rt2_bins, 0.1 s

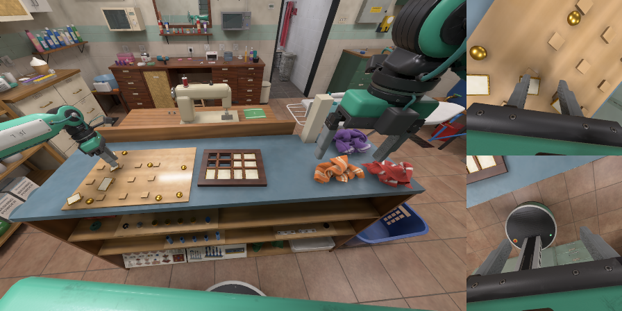R 385 -217 315, 0 0 -100, 0 -100 0, 110. L 561 535 65, -1 -29 -96, -79 -58 19, 45. Base. Camera 137 7 531, 72 5 -69, 6 -100 0

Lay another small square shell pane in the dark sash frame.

0 128 128 128 128 128 128 0 128 133 127 128 128 131 152 128 128 128
